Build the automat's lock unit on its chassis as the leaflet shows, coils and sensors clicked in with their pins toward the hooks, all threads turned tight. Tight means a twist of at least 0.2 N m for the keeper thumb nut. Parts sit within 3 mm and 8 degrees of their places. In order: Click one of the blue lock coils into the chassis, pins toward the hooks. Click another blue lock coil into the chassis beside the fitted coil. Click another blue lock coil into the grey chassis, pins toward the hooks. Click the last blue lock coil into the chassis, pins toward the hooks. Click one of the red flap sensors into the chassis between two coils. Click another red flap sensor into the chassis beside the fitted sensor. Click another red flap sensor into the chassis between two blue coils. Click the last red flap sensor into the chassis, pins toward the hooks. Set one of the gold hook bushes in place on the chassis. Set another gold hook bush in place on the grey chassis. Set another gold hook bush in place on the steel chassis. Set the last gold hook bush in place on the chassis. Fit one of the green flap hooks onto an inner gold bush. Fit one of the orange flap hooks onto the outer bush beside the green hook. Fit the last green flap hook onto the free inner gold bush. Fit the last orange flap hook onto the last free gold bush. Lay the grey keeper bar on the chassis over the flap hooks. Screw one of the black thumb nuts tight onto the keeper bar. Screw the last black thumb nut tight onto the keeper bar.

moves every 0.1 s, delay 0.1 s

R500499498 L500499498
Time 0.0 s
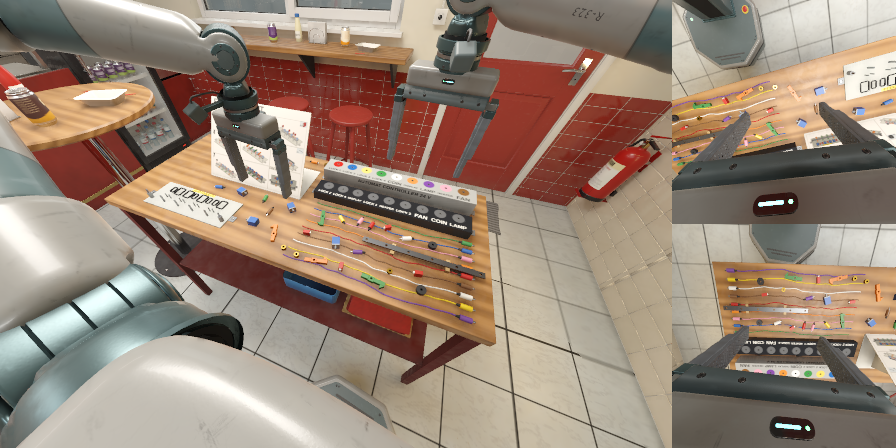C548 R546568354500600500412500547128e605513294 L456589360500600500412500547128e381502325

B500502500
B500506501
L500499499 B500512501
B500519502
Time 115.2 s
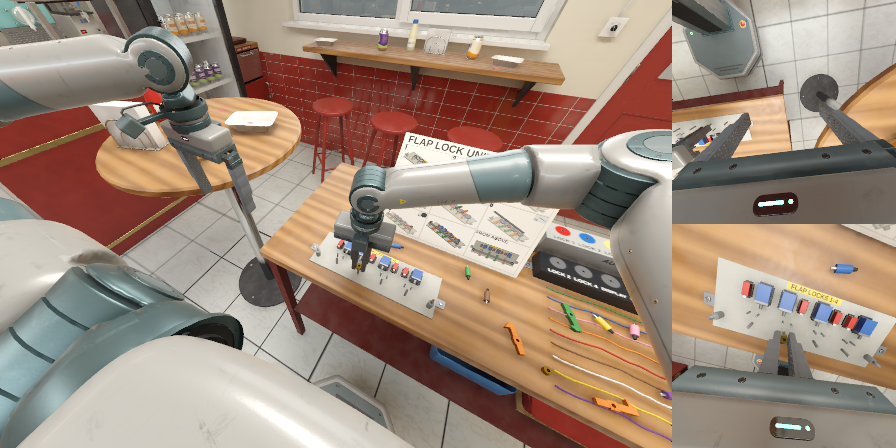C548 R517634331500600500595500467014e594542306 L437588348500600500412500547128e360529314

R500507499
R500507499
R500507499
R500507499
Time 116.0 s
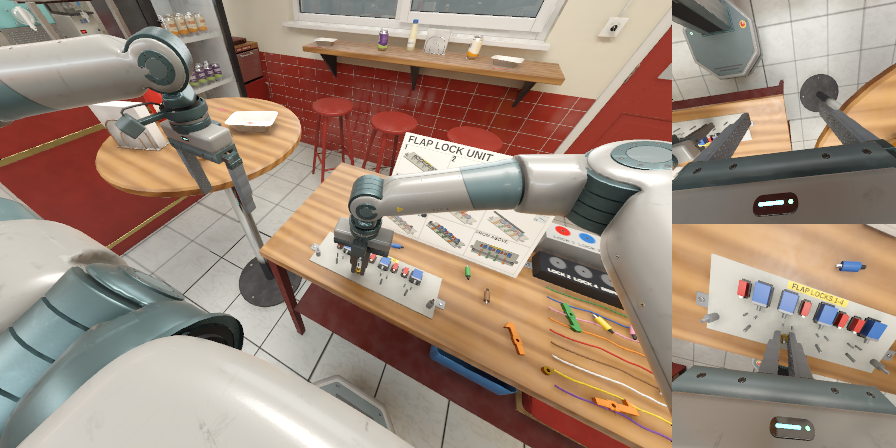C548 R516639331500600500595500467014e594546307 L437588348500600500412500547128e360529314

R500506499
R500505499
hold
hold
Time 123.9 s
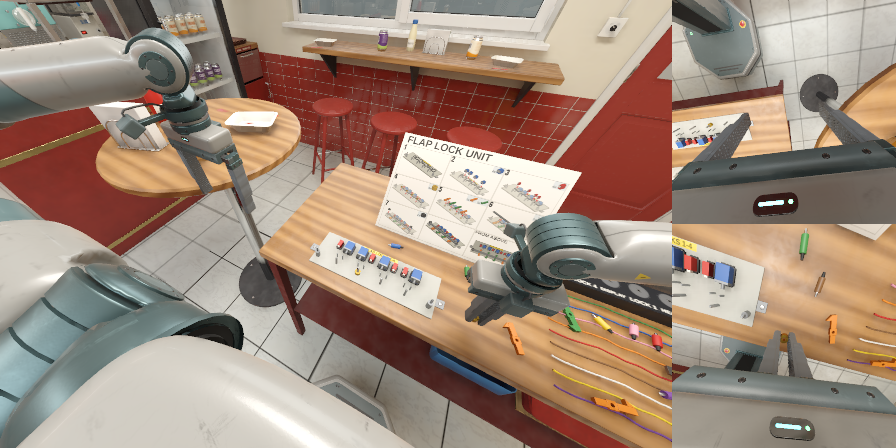C548 R569628301501600500594499467014e642534269 L437588348500600500412500547128e360529314

R426497543
R427498543e438502562
R429499542e435502556
R436502538
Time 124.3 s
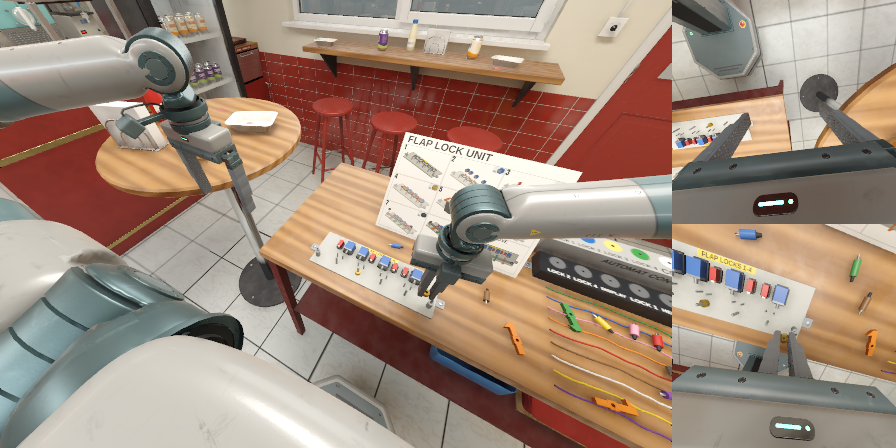C548 R549627313501600499594499467014e622534289 L437588348500600500412500547128e360529314

R446506531
R464511520
R481513511
R493512503
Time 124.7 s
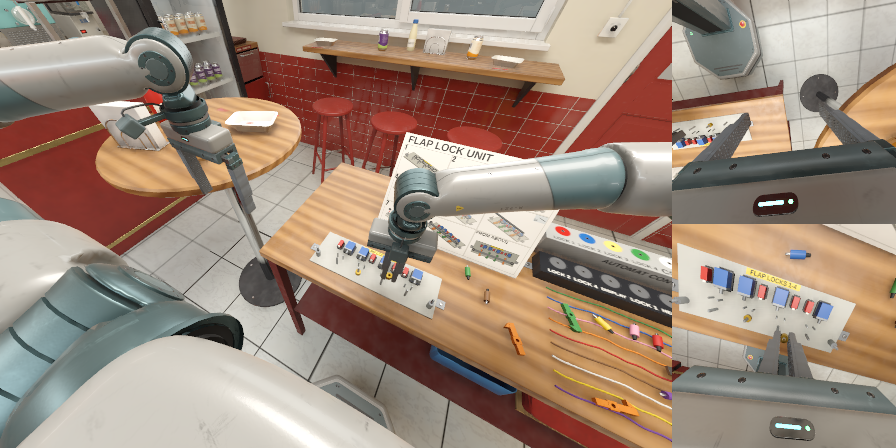C548 R532630322501600500594499467014e609537299 L437589348500600500412500547128e360529313

R498509500
R500505499
hold
hold
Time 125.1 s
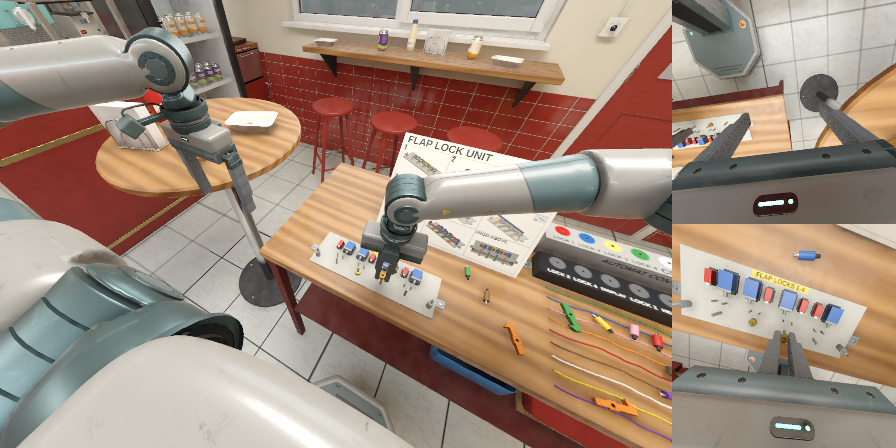C548 R531632323500600500594500467014e608539299 L437588348500600500412500547128e360529314

hold
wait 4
R501499498
hold
hold
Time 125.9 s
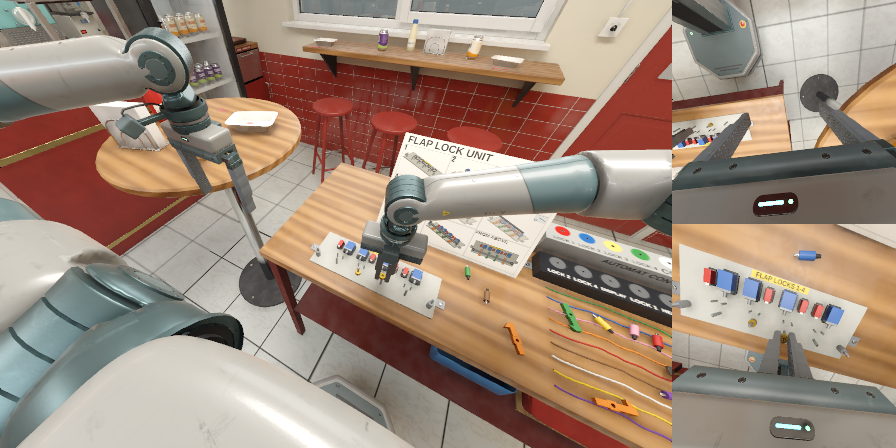C548 R531633323500600500594500467014e609539299 L437588348500600500412500547128e360529314

hold
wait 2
R500501499
R500502499
R500504499
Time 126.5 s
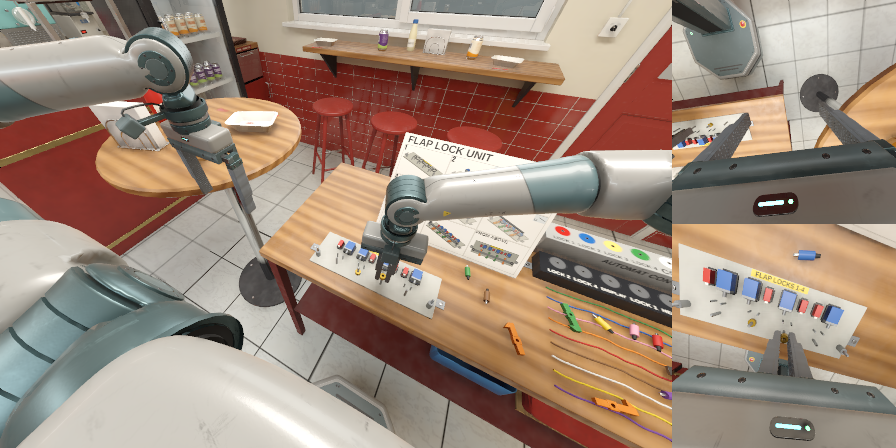C548 R531633323500600500594500467014e609539299 L437588348500600500412500547128e360529314

R500506499
R500507499
R501507499
R501507499
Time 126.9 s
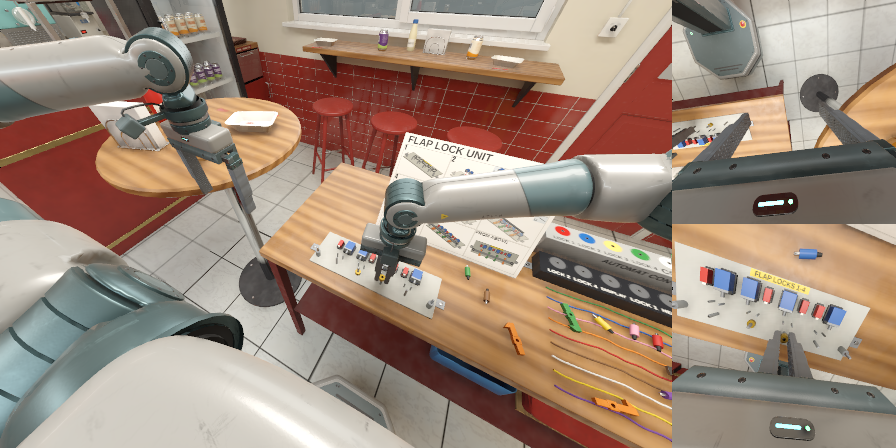C548 R531635323500600500594500467014e609541300 L437588348500600500412500547128e360529314

R501506499
R500506499
R500506499
R500507499
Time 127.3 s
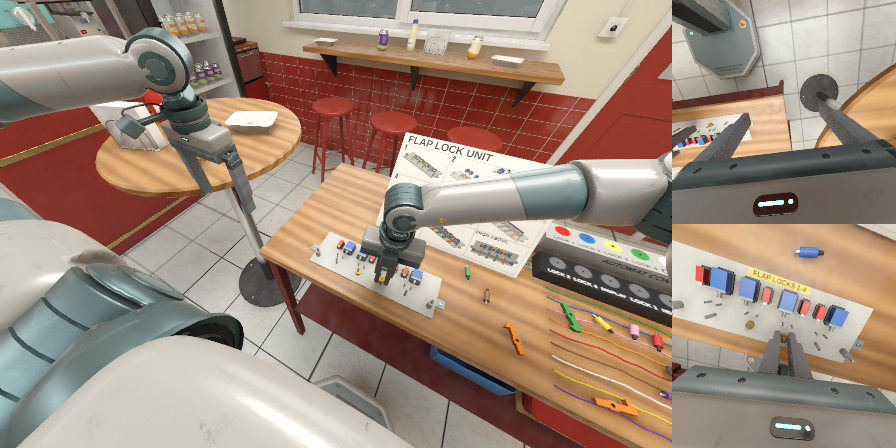C548 R531637323500600500594500467014e608543300 L437588348500600500412500547128e360529314

R500507499
R500507499
R500507499
R501507499
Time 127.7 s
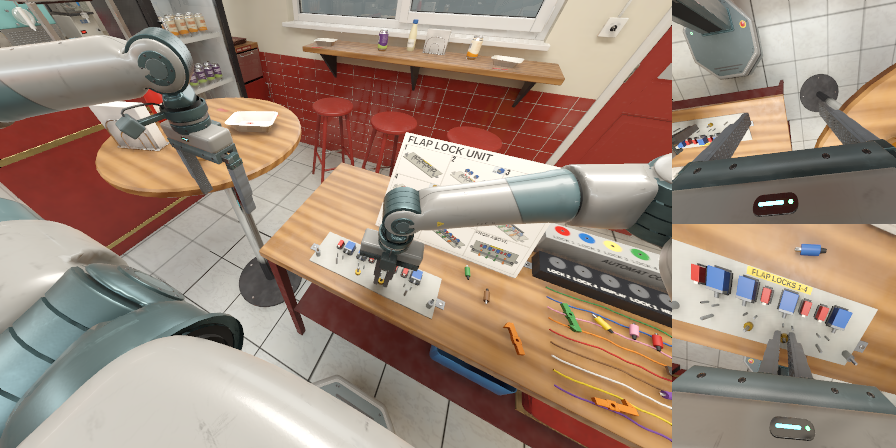C548 R531640323500600500594500467014e608544300 L437588348500600500412500547128e360529314

R501505499
hold
hold
hold
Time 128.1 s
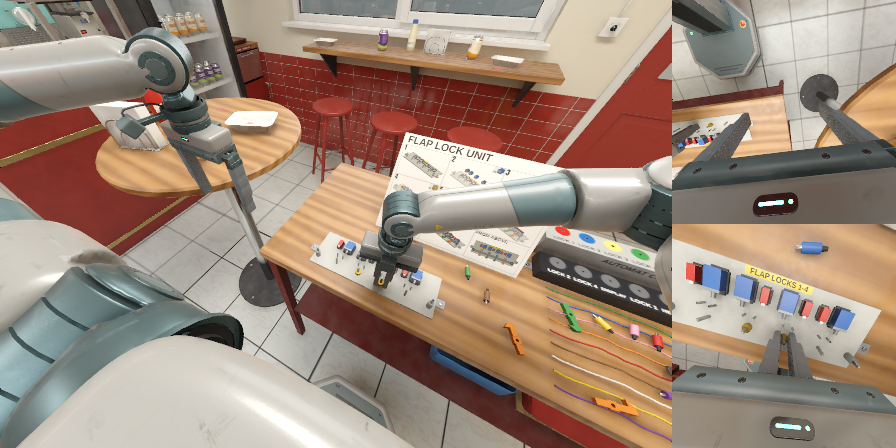C548 R531641323500600500594500467014e608545300 L437588348500600500412500547128e360529314

R500499499500500500510
R500499499500500500509
hold
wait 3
R500489498500500500507
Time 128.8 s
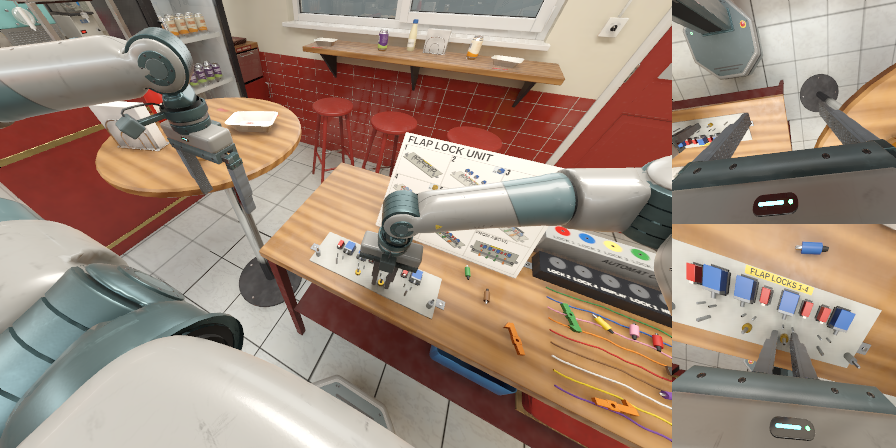C548 R531641323500600500594500467023e608546300 L437588348500600500412500547128e360529314

R503479497
R515468491
R531465483e531473478
R550471473e548476465
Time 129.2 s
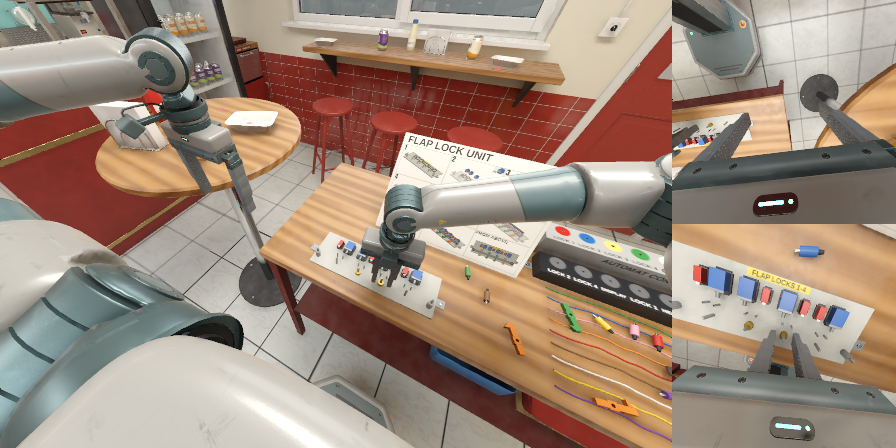C548 R533635322500600500594500467030e612540297 L437589348500600500412500547128e360529314

R564482466e557482455
R572492462e564492446
R575497460e564496439
R576499460e562498433
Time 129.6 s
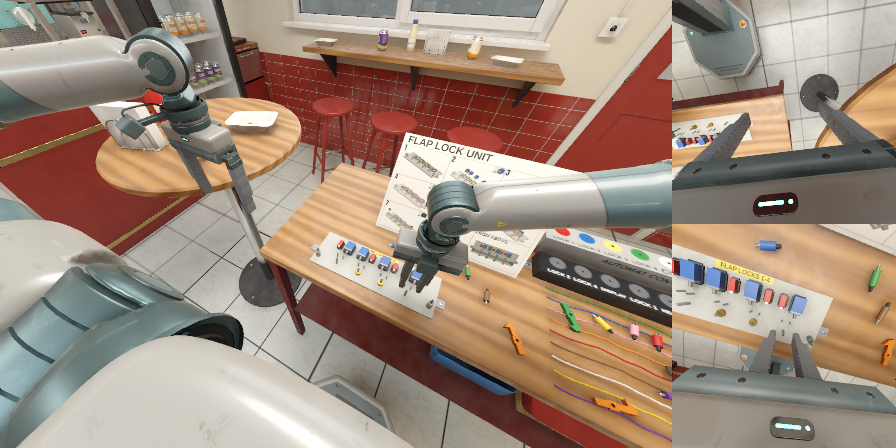C548 R553629312500600500594500467030e631536282 L437588348500600500412500547128e360529314

R576499460e556498429
R575499460e554500423
R575500459e548501419
R575500459e543503414
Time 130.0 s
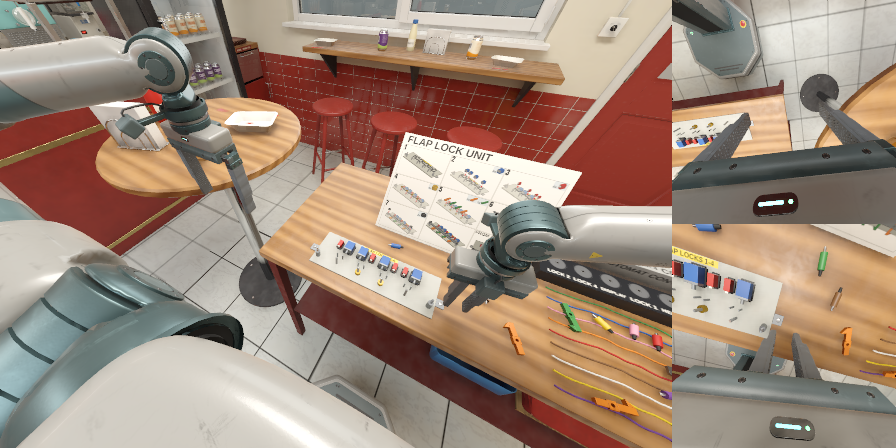C548 R577629301499600500594501467030e650535258 L437588348500600500412500547128e360530314

R576500459e536504412
R576499460e531506408
R576499460e524509408
R576500460e517511409
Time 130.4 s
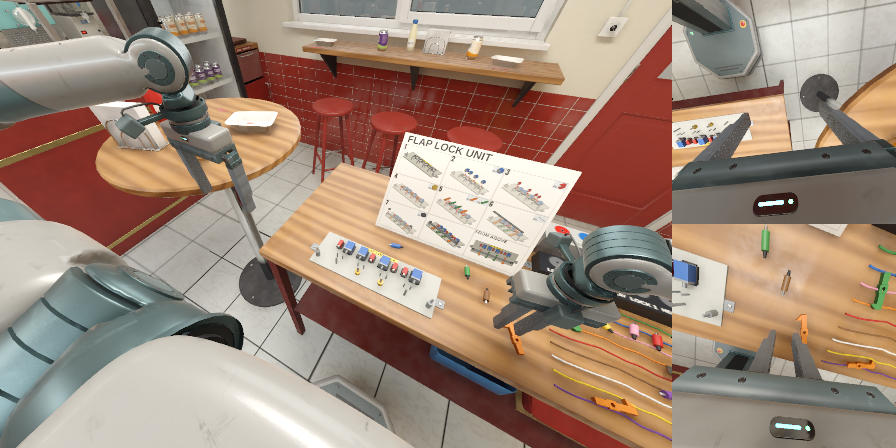C548 R604629287499600500594501467030e661537229 L437589348500600500412500547128e359530314

R575500460e511512410
R576499460e504513416
R575499460e499515421
R576499460e495515426
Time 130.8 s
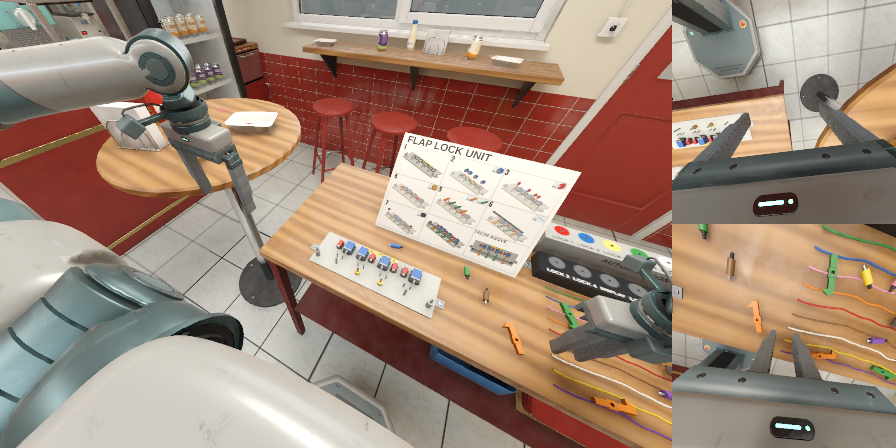C548 R625629277499600500594501467030e664541201 L437588348500600500412500547128e359530314

R575500460e492517432
R575500460e490517441
R575500460e488514449
R576499460
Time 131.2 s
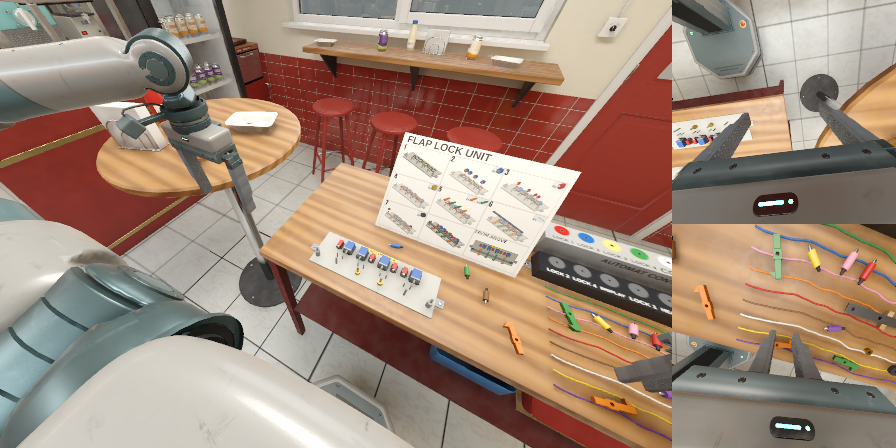C548 R649629265499600500594501467030e661547180 L437588348500600500412500547128e359530314

R576499461
R576500461
R574501461
R566505465
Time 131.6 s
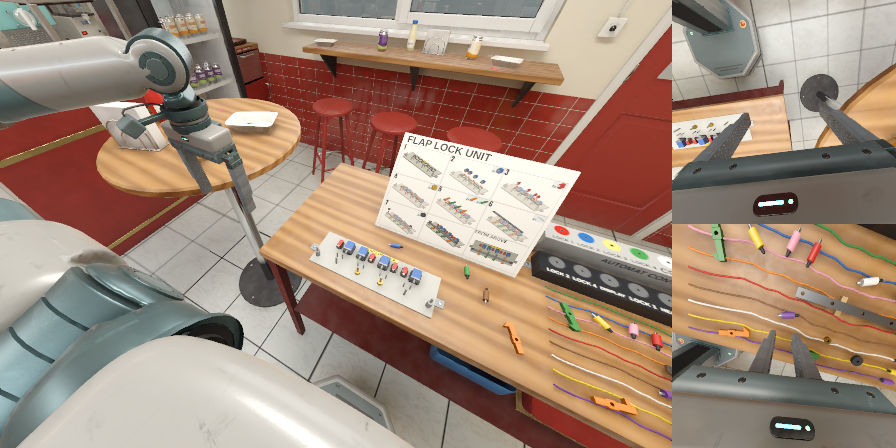C548 R673629253499600500594501467030e657550170 L437588348500600500412500547128e359529315

R555510471
R536514482
R519515490
R507512497
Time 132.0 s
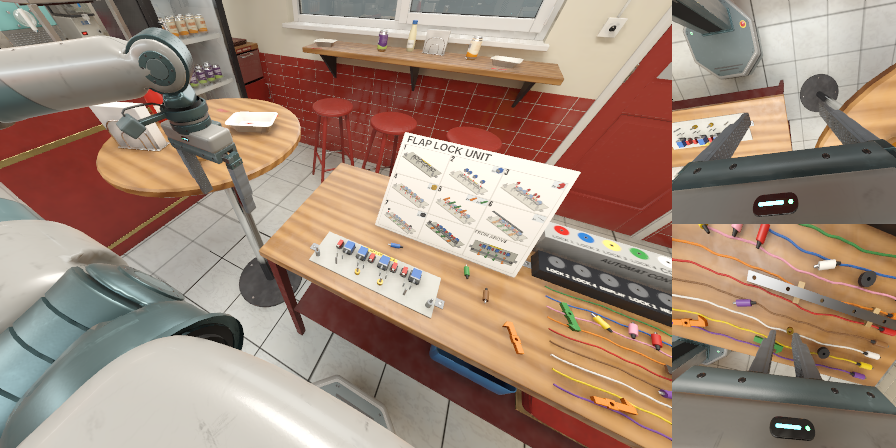C548 R689633245499600500594501467030e657552168 L437588348500600500412500547128e359529315

R501509499
hold
hold
hold
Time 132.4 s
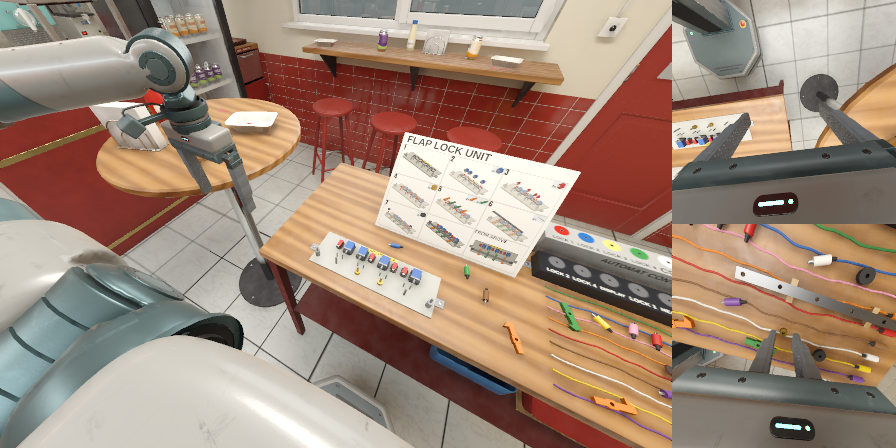C548 R690636244500600500594500467030e657552168 L437588348500600500412500547128e359529315

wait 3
R499499500
R498499501
hold
hold
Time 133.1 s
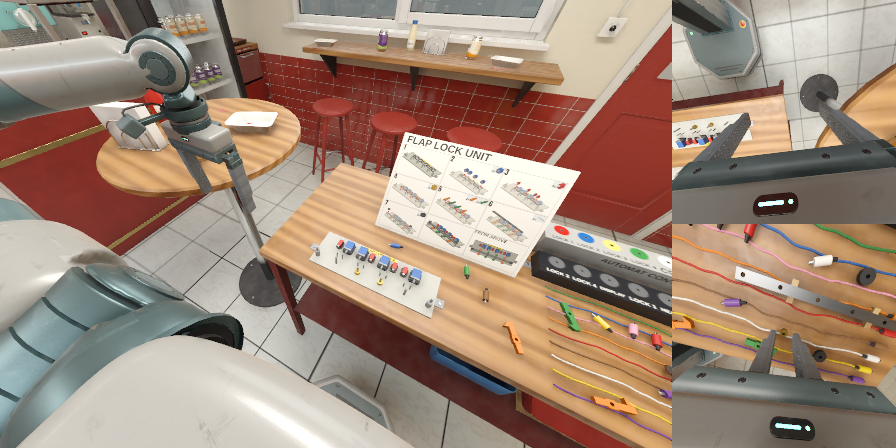C548 R690636245500600500594500467030e657552168 L437588348500600500412500547128e359529315

hold
hold
R499506500
R499512500
R499517500
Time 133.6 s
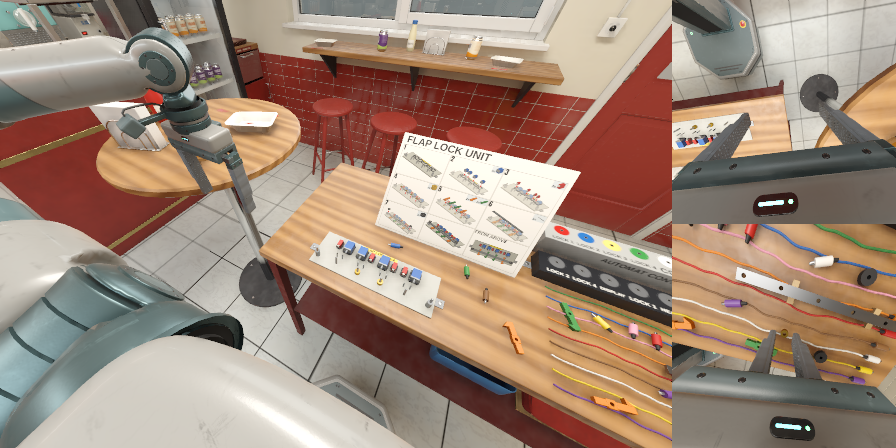C548 R690638245500600500594500467030e657552169 L437588348500600500412500547128e360529315

R499516500
R499512500
R499507500
hold
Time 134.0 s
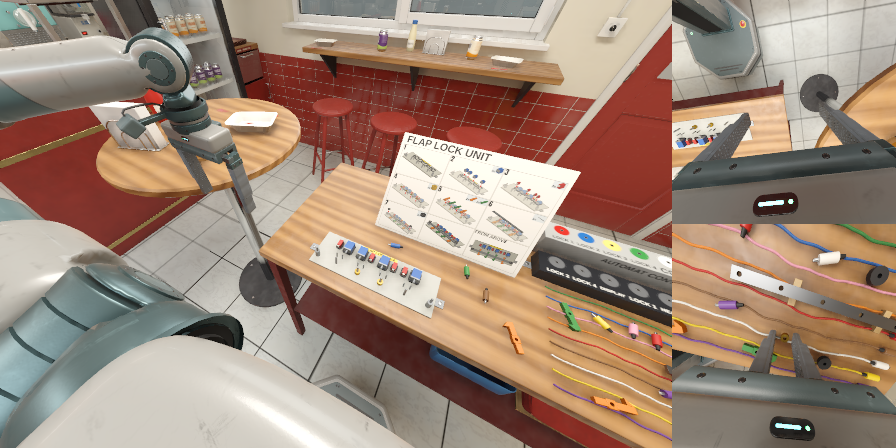C548 R690642245500600500594500467030e658552170 L437588348500600500412500547128e359529315

hold
hold
R500499499501500500470
hold
hold
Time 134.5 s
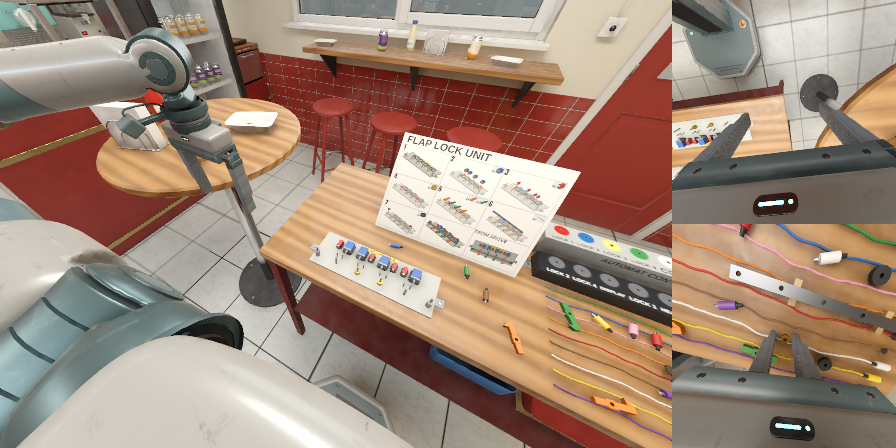C548 R690643245500600500594500467015e657552170 L437588348500600500412500547128e359529314

hold
hold
hold
R499489500
R497479500
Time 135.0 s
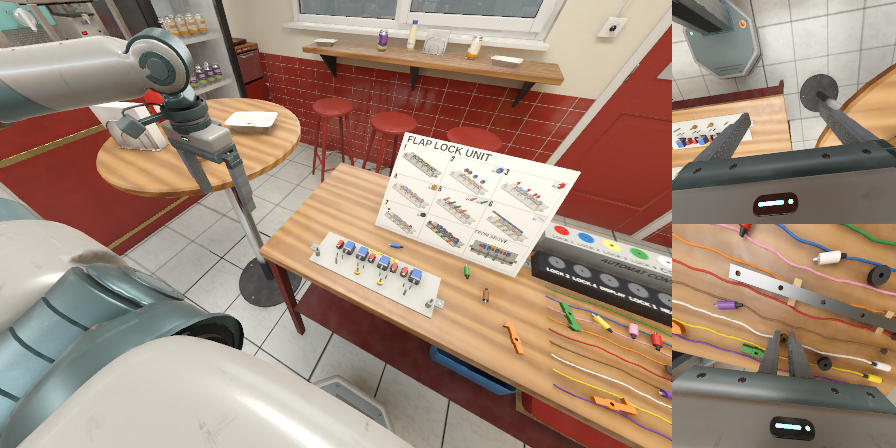C548 R690642245500600500594500467015e657552169 L437588348500600500412500547128e359529314

R488465505
R475458511
R457464520499500500500
R441475528
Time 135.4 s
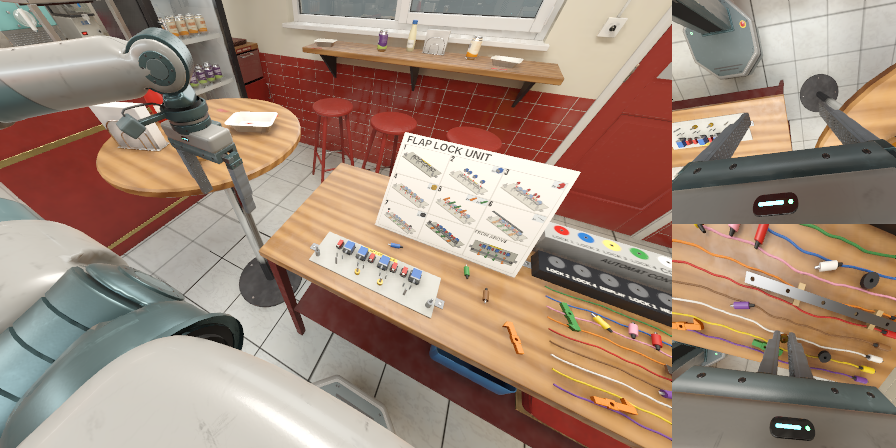C548 R684631248500600501594500467015e657551168 L437588348500600500412500547128e359529315

R430488534e507489520 Le500499500
R425494536e509486526
R424497537
R424497536
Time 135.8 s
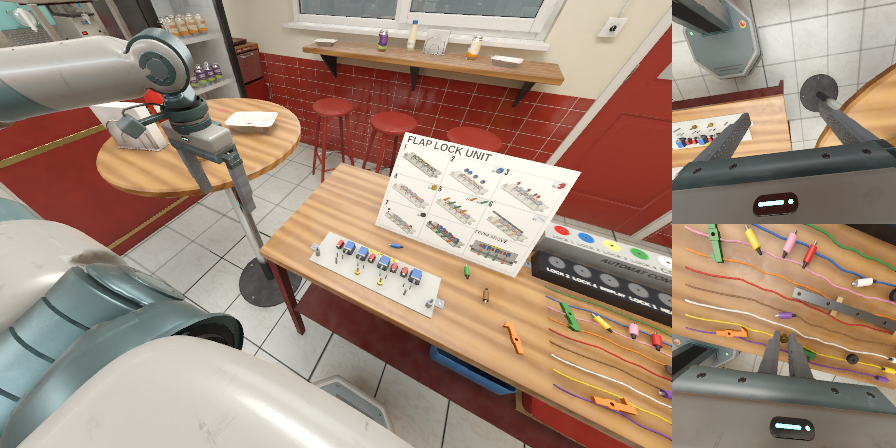C548 R662628259501600500594499467015e659548175 L437588348500600500412500547128e360529314

R423498536
R423498537
R423499537e510481562
R423499537
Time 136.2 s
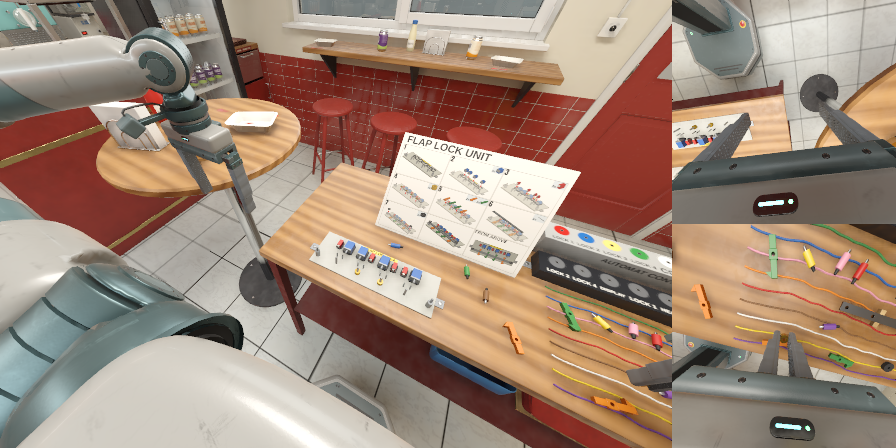C548 R638628270501600500594499467015e663543191 L437588348500600500412500547128e360529314

R423499537
R423498537e499482582
R423498537e493485588
R424498537e487485590
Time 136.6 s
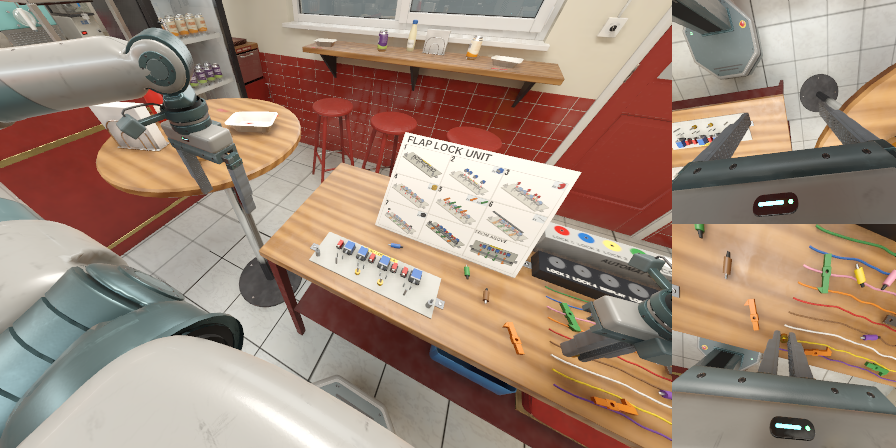C548 R614627282501600500594499467015e663537217 L437588348500600500412500547128e360529314

R424498537e480490593
R424499536e473492593
R423499536e467493591
R423498536e461494588
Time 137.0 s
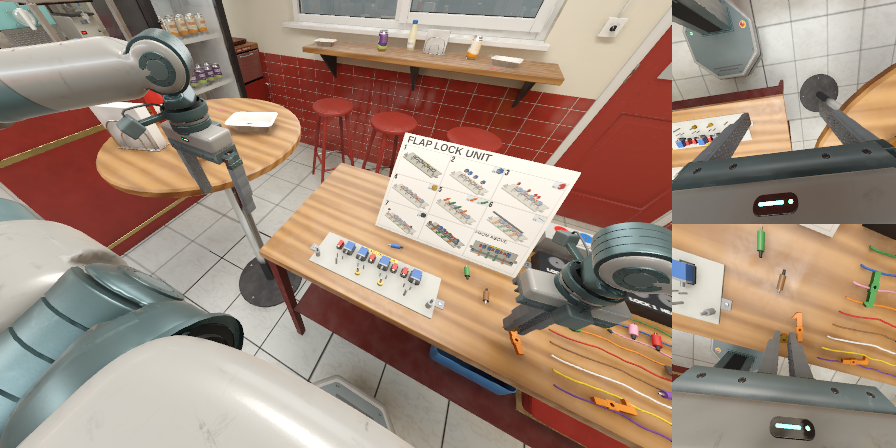C548 R590627294501600500594499467015e655534246 L437589348500600500412500547128e360529314

R424498536e454496585
R424498536e450498580
R425498536e445500575
R426500535e444502568
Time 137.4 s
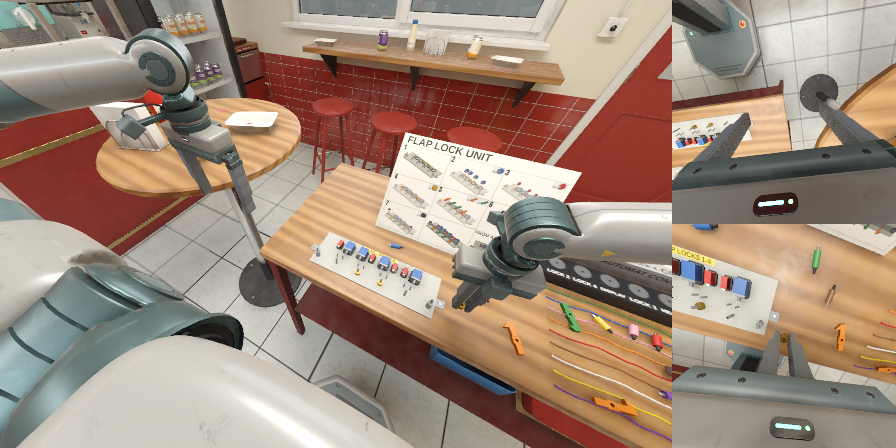C548 R566627305501600499594499467015e639532272 L437589348500600500412500547128e360529314

R434503531e446505558
R445508526
R465512517
R481514508
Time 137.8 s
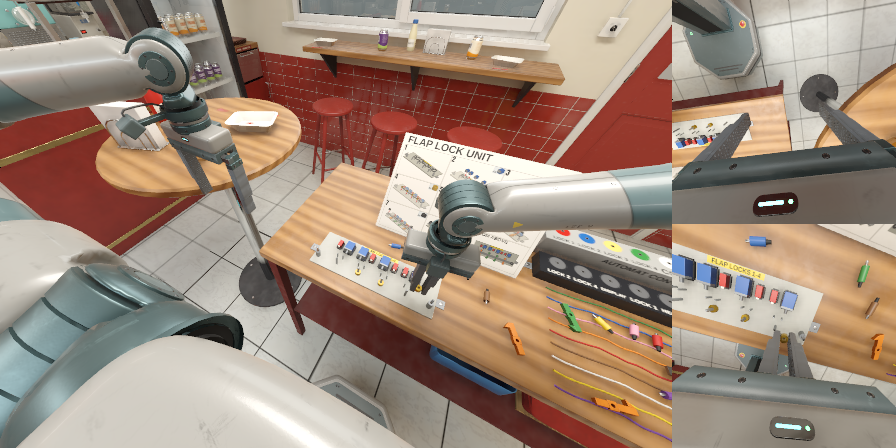C548 R548629314501600499594499467015e624534288 L437589348500600500412500547128e360529314

R494512502
R499508499
R500504499
R500502499
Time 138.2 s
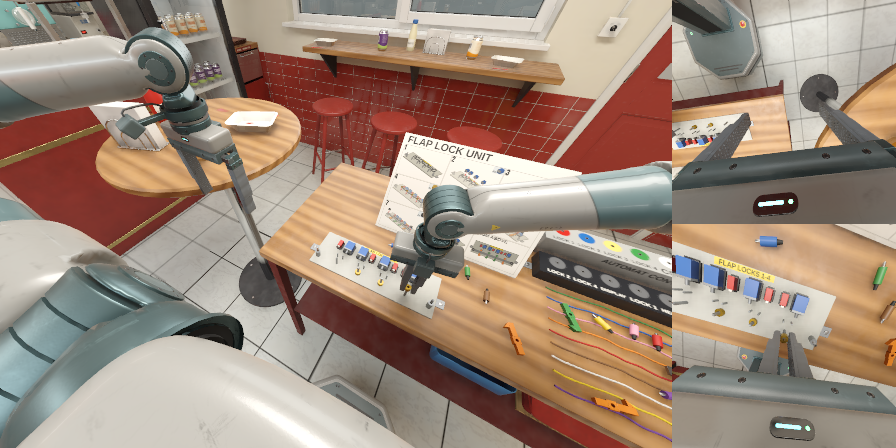C548 R546632315500600500594500467015e622537290 L437588348500600500412500547128e360529314

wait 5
R501499498
hold
hold
R502500498
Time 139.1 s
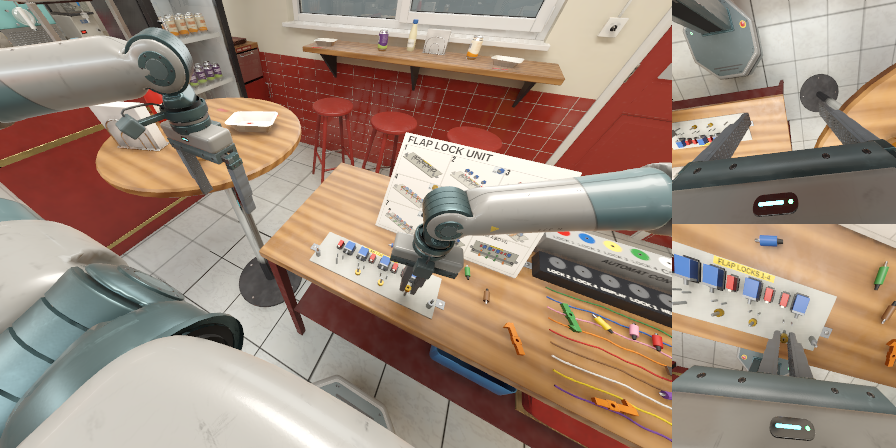C548 R546632315500600500594500467015e622537290 L437589348500600500412500547128e360529314

R502501499
R502503499
R501505500
R500506499
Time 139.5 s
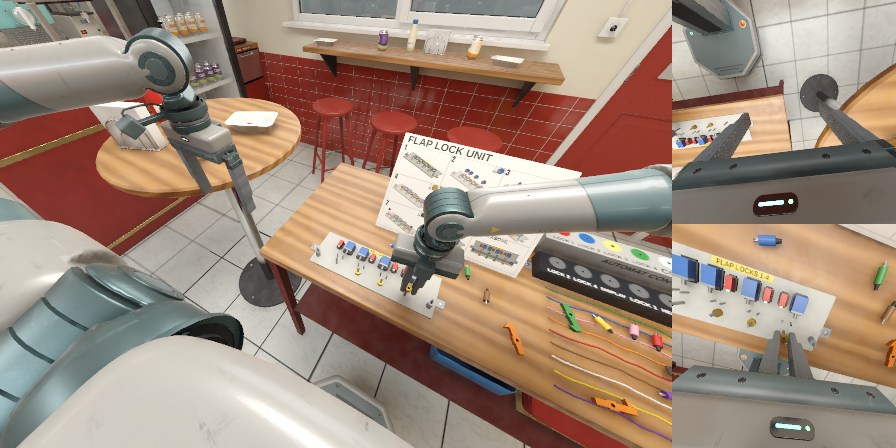C548 R547633315500600500594500467015e623538290 L437589348500600500412500547128e360529314

R500506499
R500506499
R501507499
R501507499
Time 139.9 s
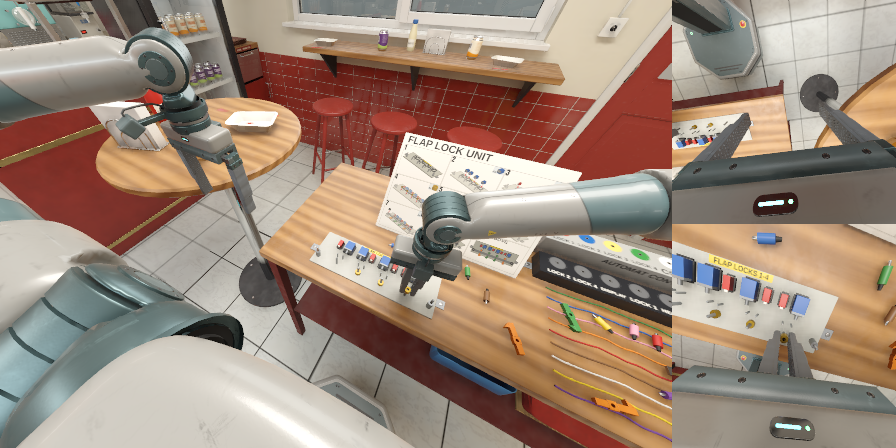C548 R546635315500600500594500467015e623540290 L437589348500600500412500547128e360529314

R501507498
R501507498
R501507498
R501507499
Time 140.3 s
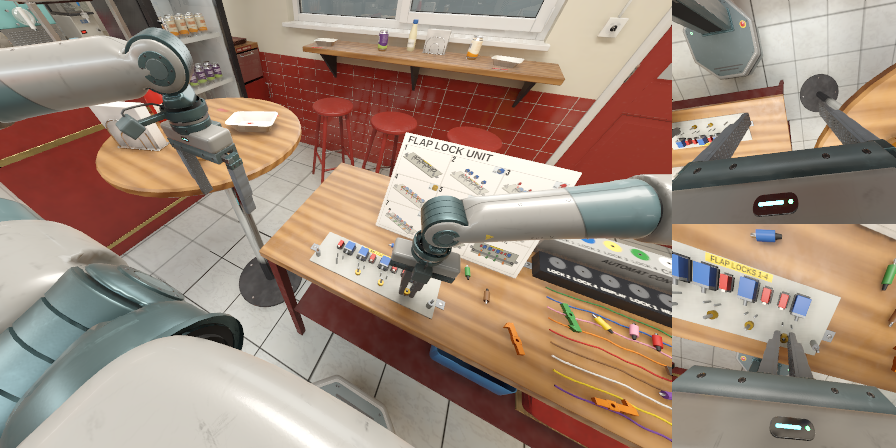C548 R547638315500600500594500467015e623541291 L437589348500600500412500547128e360529314

R501507499
R501507499
R501507499
hold
